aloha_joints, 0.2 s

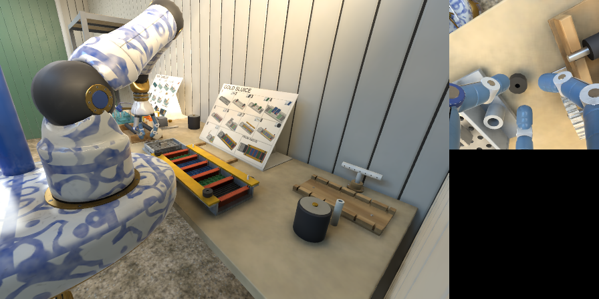R joints -29 57 50 89 -50 58 62, 312 459 52, 0 0 -100, 84 54 0, 35, tips 0 -25 146, 22 12 147, -22 13 147. Torso joints 580. Base. Camera 28 -426 348, 60 71 -38, 77 -63 4
[-0.512, 0.996, 0.878, 1.551, -0.867, 1.017, 1.076, 0.24, 0.000, -0.025, 0.146, 0.022, 0.012, 0.147, -0.022, 0.013, 0.147, 0.580, 0.000, 0.000, 0.000]

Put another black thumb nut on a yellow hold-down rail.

[-0.488, 0.996, 0.862, 1.597, -0.882, 0.968, 1.089, 0.24, 0.000, -0.025, 0.146, 0.022, 0.012, 0.147, -0.021, 0.013, 0.147, 0.580, 0.000, 0.000, 0.000]
